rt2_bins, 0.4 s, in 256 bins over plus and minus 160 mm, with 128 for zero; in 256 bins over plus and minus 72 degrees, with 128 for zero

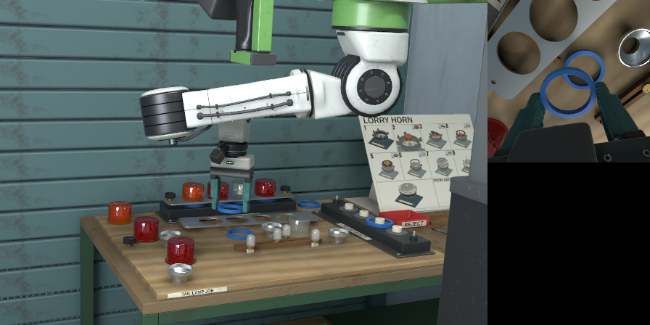R 702 100 88, 0 0 -100, -60 -80 0, 65. Base. Camera -745 737 511, 89 -41 -20, -41 -91 5

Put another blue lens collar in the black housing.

0 134 55 129 128 128 145 95 128 128 128
